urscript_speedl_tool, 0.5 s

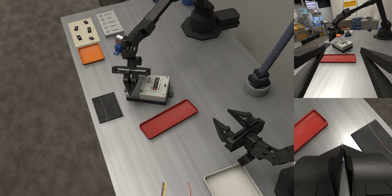R -112 914 806, -9 80 -59, -99 1 16, 0. L 204 798 587, -61 9 79, 79 14 59, 66. Camera 992, -4 76 65, 100 5 0

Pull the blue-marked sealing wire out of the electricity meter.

speedl(in_tool([0.067, -0.001, 0.014, -0.01, 0.02, -0.01]), a=5) # right
rq_move(255) # right
speedl(in_tool([0.000, 0.000, 0.000, 0.00, 0.00, 0.00]), a=5) # left
rq_move(0) # left
